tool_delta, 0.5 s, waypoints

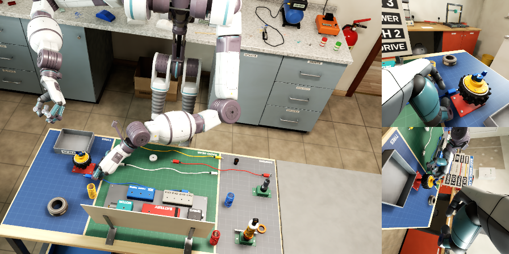R -509 1085 958, -48 57 -66, 81 0 -58, 13, tips 24 35 134, 26 81 135, 9 55 93. L -283 1258 837, -56 82 14, 25 0 97, 12, tips 24 -35 134, 26 -81 135, 8 -54 93. Base. Camera 1293, 7 74 66, 100 -10 0

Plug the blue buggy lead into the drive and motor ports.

R500500500500500500499t500500500i499500500m500500500 L508481524499500501501t500500500i500500500m500500500
